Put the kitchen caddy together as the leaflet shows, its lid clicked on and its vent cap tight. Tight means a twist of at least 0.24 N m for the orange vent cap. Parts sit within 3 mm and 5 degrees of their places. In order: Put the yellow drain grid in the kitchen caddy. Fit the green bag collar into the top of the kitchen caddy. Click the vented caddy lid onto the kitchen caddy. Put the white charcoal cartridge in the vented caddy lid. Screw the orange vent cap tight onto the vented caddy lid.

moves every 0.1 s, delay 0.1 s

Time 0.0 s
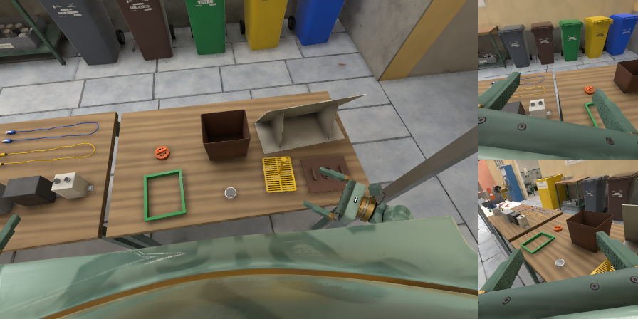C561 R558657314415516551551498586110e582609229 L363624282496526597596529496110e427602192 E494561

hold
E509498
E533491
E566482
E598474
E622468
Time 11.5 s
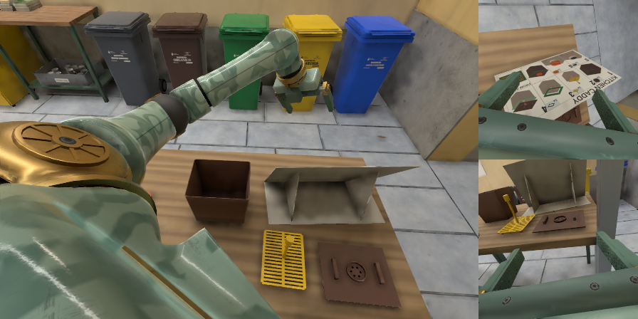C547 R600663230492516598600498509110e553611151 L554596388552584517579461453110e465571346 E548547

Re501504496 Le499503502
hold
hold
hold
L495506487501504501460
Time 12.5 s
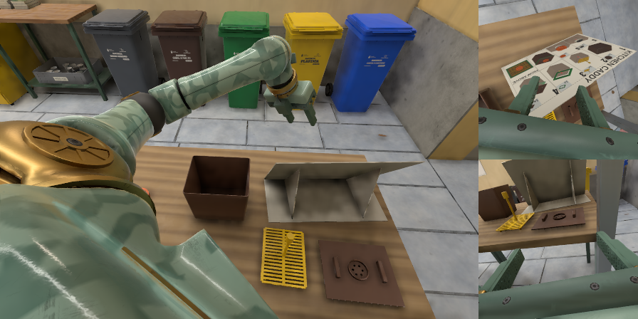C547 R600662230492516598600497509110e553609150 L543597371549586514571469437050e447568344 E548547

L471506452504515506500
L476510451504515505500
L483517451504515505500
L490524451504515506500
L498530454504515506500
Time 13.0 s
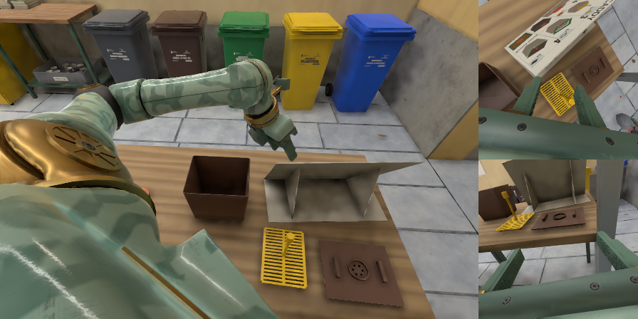C547 R600662230492516598600497509110e553609150 L530604344543590508553482417050e436566341 E548547

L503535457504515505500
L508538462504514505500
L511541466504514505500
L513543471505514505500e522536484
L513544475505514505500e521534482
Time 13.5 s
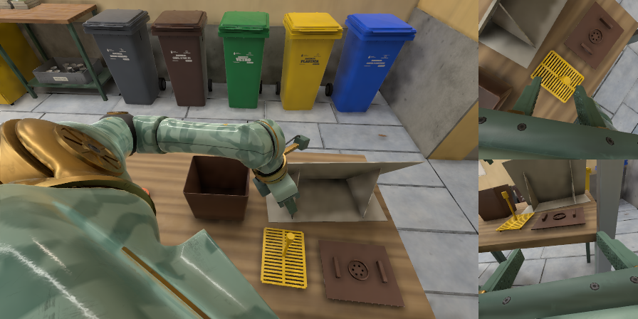C547 R600662230492516598600498509110e553609150 L534625323536593505529494404050e446583336 E548547

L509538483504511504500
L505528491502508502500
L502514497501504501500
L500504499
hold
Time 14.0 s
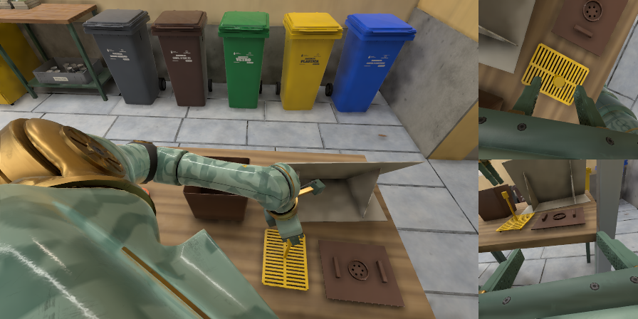C547 R600662230492516598600498509110e553609150 L538640316531595505514500401050e451590331 E548547

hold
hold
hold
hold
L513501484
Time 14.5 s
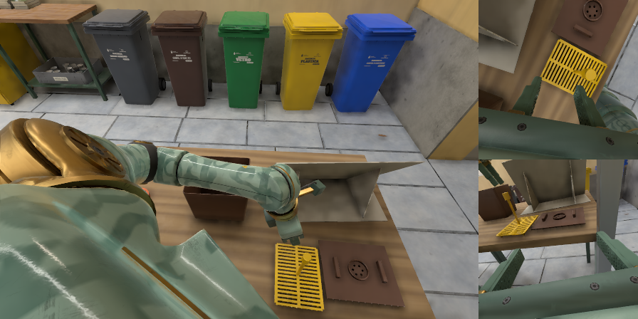C547 R600662230492516598600498509110e553609150 L537640316531595505514500401050e450590331 E548547

L525504469
L525509470
L517514478500499500500
L508516488
L502515496
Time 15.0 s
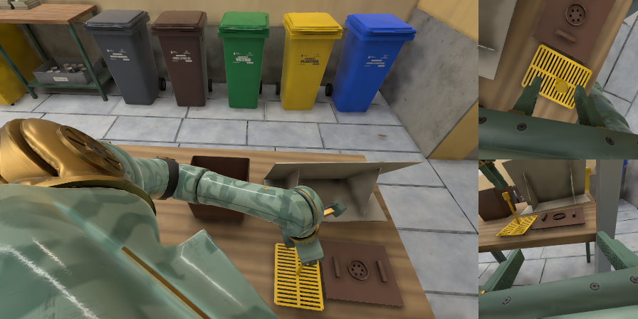C547 R600662230492516598600498509110e552609150 L547645304531595505515500401050e463599325 E548547

L500516499e496506493
L500516500e496506493
L500516500
L500514500
L499508500
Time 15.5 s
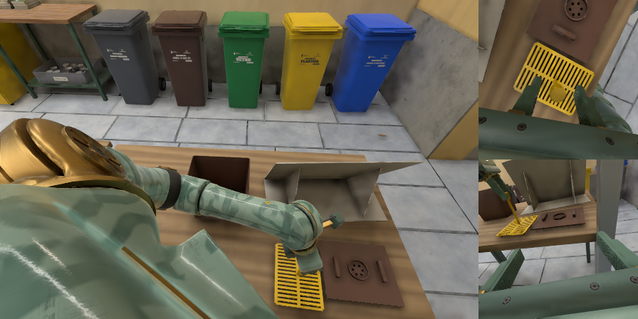C547 R600662230492516598600498509110e553609150 L548654304531595505515500401050e462601321 E548547

hold
hold
hold
L500500500500500500460
L500500500500500500460
L500499500500500500464
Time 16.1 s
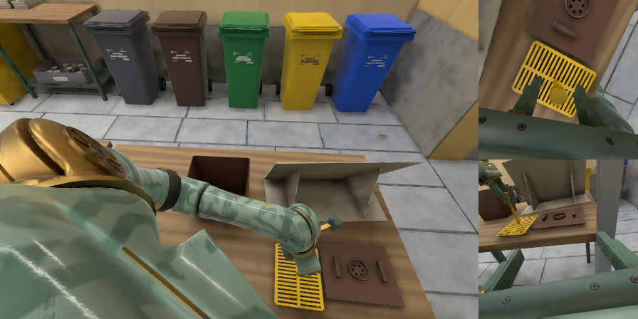C547 R600662230492516598600498509110e553609150 L548656303531595505515500401022e462601321 E548547

L500499500
L500496500
L500490500
L500476500
L500458500
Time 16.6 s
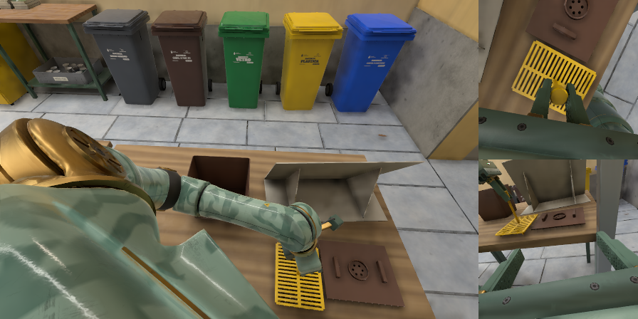C547 R600662230492516598600498509110e553609150 L548652303531595505515500401021e462600323 E548547

L499447500
L499445500
L500456500e512489512
L500476500
L501490500
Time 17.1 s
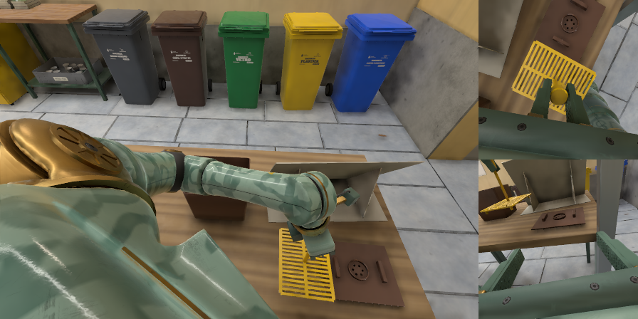C547 R600662230492516598600498509110e553609150 L547627303531595505515500401021e467594330 E548547

hold
L500499500
hold
hold
B500497503
B501490510
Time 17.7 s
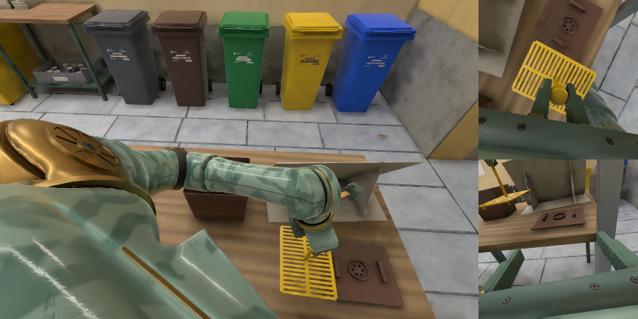C547 R600662230492516598600497509110e553609150 L548626303531595505515500401021e468594330 E548547

B502480521
B504471531
B505463539
B506457545
B506454549
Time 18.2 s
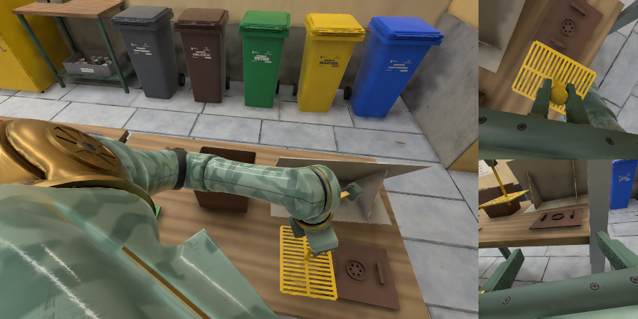C547 R600662230492516598600497509110e553609150 L548626303531595505515500401021e468594330 E548547

B506454550
B506456547
B506459543
B505466535
B503475526
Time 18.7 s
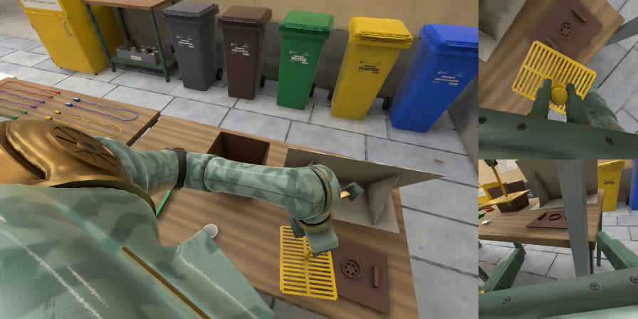C547 R599662230492516598600498509110e552609151 L547626304531595505515500401021e467594330 E548547

B501485516
hold
hold
hold
hold
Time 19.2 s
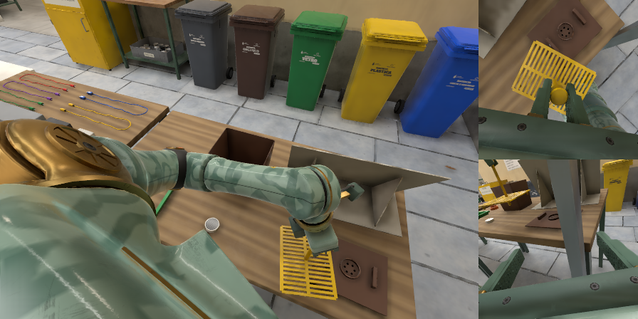C547 R600662230492516598600497509110e553609150 L548626303531595504515500401021e468594330 E548547

hold
hold
hold
L491493515500494500500
L482485530500488500500
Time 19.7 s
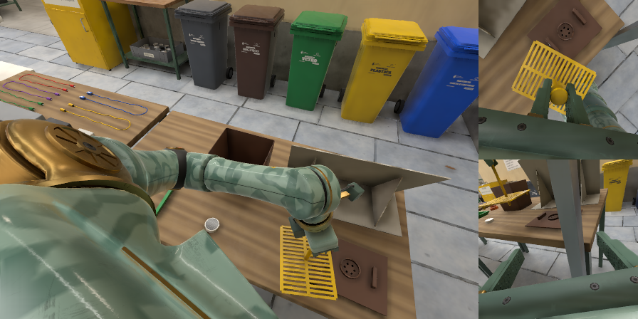C547 R600662230492516598600498509110e553609150 L546625306531595506519500402021e466592331 E548547

L474478536500485500500
L470473537500483500500
L469470537500482500500e469470517
L469469537500482501500e469468515
L468470537500482501500
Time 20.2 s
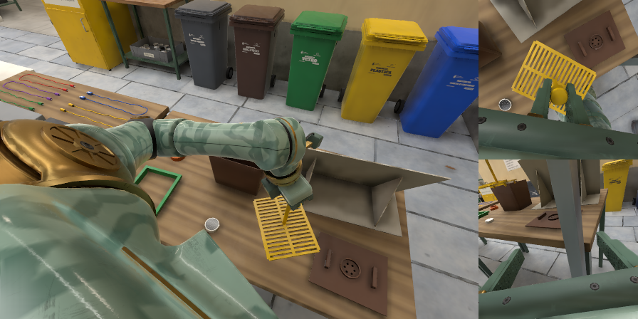C547 R600662230492516598600498509110e553609150 L530610326528595515549499413021e449577341 E548547

L469470538500482500500
L471471540501482500500
L472473541501482501500
L474475544500482501500
L477479546500483500500
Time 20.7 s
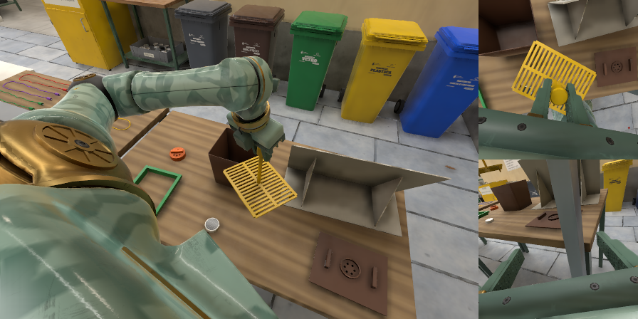C547 R600662230492516598600498509110e553609150 L514595348521595523575500434021e433557343 E548547

L480483550501482500500
L484489552501482500500
L491497554500483500500
L496504555500482500500
L502515551501482501500
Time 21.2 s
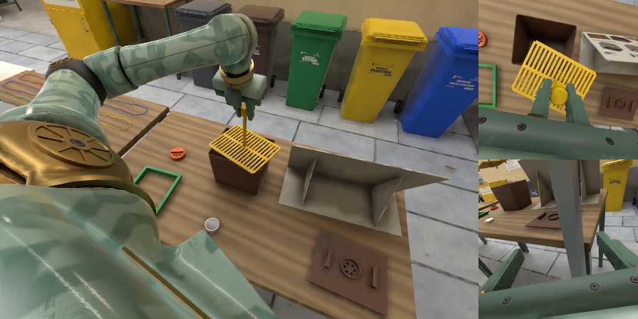C547 R600662230492516598600498509110e553609150 L507590378512595528593499464021e432554344 E548547

L506524546502483501500
L507530534501485500500e525525502
L506531521501488500500
L504520509501493500500
hold
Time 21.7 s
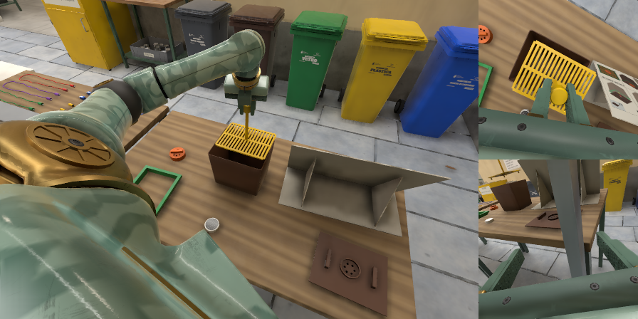C547 R600662230492516598600498509110e553609150 L509604394504595531599500488021e444564345 E548547

L501501499
hold
L499501501
L494505508
L489510514
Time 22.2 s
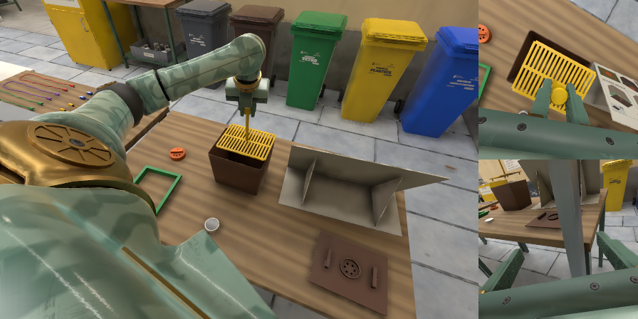C547 R600662230492516598600498509110e553609150 L508605396504595531599500488021e443565345 E548547

L491514511
L496516505501500501500
L499516501
L500518499
L500526499
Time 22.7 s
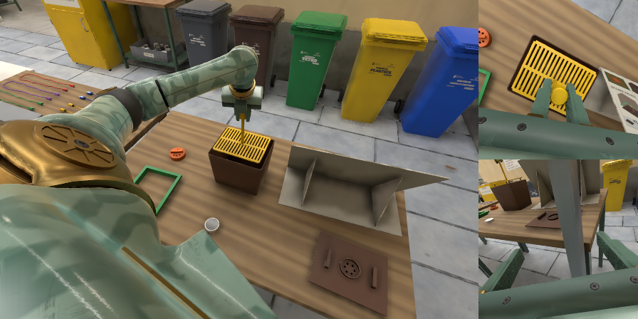C547 R600662230492516598600498509110e553609150 L506614399503595532599501488021e443568344 E548547

L500535500
L500544500
L500549499
L500550499500500500500
L500546499
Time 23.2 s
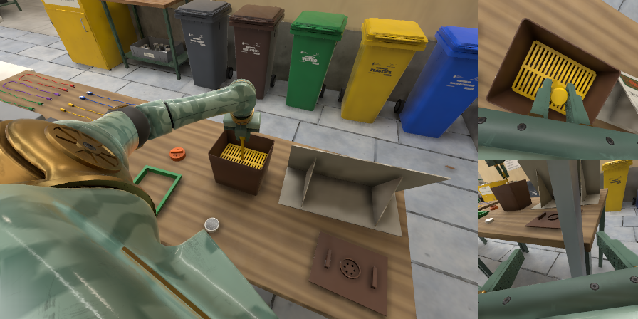C547 R600662230492516598600498509110e553609150 L506639399503595531599501488021e446577340 E548547

L500536499
L500526499
L500517500
L500511500
L500505500
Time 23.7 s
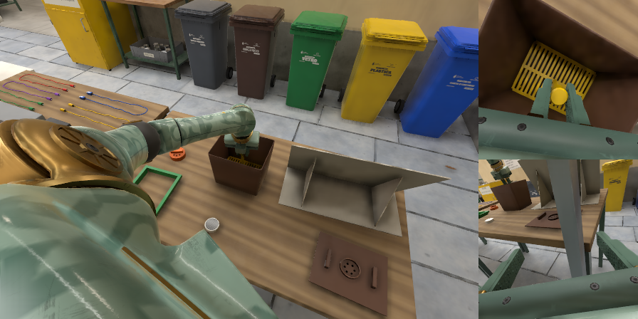C547 R600662230492516598600498509110e553609150 L506653399503595532599501488021e450582337 E548547

hold
L500499499
hold
L500499500500500500524
hold
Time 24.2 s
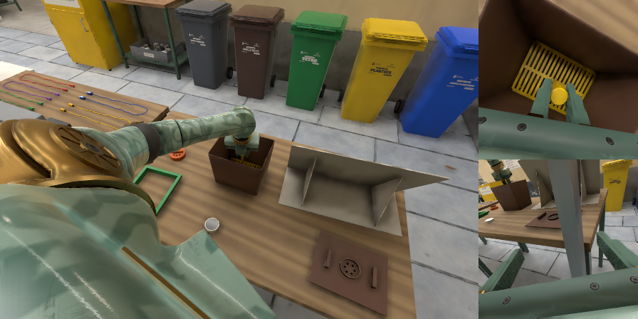C547 R600662230492516598600498509110e553609150 L506653399503595532599501488022e450583337 E548547

hold
hold
L500498500
L500490500
L500479500
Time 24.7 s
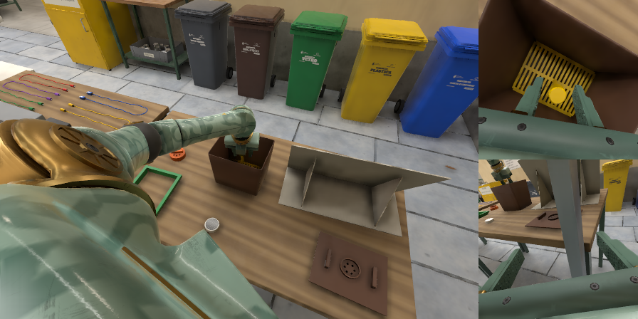C547 R600662230492516598600498509110e553609150 L506652399503595532599501488045e450582338 E548547

L500463499
L496453498500499500500
L479458494500495500500
L461470489500490500495
L450481485500485500500
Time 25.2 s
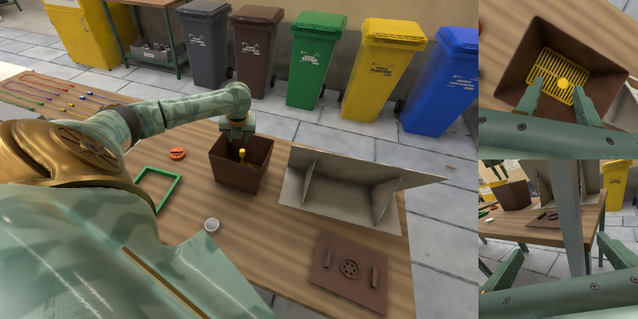C547 R600662230492516598600498509110e552609150 L497631396501594533600500496040e436570340 E548547

L445488484500483501500
L444493483500482501500
L445496482500482501500
L445499482500482501500
L444501483500482501500
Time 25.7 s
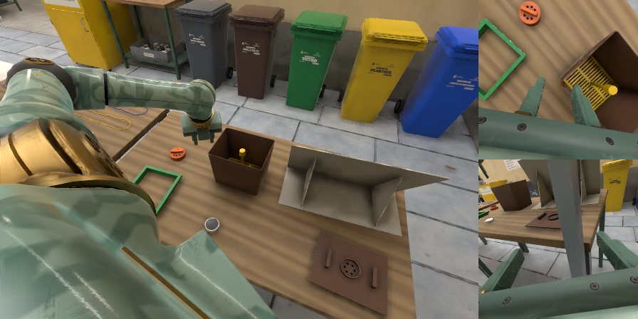C547 R600662230492516598600498509110e553609150 L468627387489594533596501529040e418544336 E548547

L444503482500482501500
L444505482500482501500
L445507482500483500500
L446509482501483501500
L447512483501483501500
